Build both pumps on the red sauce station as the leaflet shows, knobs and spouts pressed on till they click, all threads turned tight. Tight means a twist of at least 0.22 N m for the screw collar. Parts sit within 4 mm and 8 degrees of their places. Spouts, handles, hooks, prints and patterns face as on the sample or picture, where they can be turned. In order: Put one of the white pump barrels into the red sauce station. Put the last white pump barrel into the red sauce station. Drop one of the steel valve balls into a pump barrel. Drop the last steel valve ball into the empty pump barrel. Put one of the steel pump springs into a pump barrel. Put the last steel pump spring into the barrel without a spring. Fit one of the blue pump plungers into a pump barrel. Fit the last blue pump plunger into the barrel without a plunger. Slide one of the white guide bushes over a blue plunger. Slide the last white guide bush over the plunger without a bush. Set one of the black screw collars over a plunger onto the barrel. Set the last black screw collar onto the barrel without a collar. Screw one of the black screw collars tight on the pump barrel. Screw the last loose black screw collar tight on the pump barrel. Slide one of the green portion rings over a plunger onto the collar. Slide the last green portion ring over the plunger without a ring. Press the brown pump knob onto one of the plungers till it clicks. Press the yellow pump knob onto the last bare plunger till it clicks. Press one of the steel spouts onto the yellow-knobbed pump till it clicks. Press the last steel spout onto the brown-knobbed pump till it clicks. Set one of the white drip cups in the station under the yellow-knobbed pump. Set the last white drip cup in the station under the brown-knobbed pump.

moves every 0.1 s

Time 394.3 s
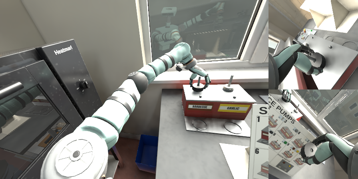C532 R640550254499600501534500594048t514509605i519569605m506569605e600523168 L571585365499600499413500550047t513490605i520430605m506431606e494551336 E554526

Lt499501500i500499500m500499500
Lt499501500i500498500m500498500
L497499499500494501500t500501500i500498500m500498500
L497499499500477501500t500502500i500498500m500498500
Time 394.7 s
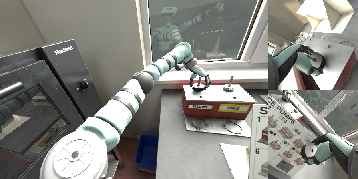C532 R640550254499600501534500594048t512509605i519569605m506569606e600523168 L571585365499600500415499552052t513492605i520428605m506428606e496551336 E554526

L498498498500462500500t500505500i500495500m500495500
L497498498500454499500i499495500e459491514
L498498498500449499500i499497500m500498500
L499499498500446499500i499500500
